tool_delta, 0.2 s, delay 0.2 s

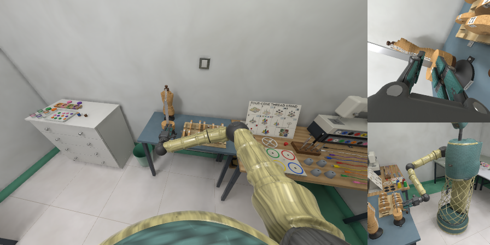R -119 675 738, 13 7 99, 6 100 -7, 29. Base. Head -10 40. Camera 817, 0 64 77, 100 0 0

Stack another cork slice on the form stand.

R550484501461477468499 B500500500
